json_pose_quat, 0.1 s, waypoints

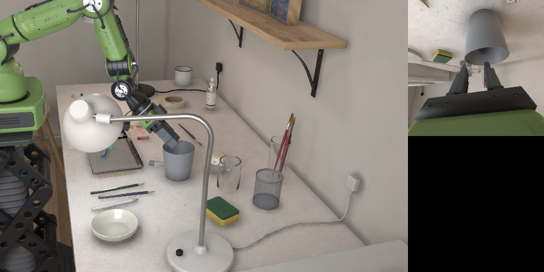R 509 -192 139, 64 -30 -71, 34 94 -8, 38. Camera 162 -1396 764, 31 84 -43, 95 -32 6
{"arm": {"position": [0.509, -0.192, 0.139], "rotation": [0.369, 0.145, 0.912, -0.104], "gripper": 0.038}}

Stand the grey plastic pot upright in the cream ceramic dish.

{"arm": {"position": [0.512, -0.162, 0.159]}}
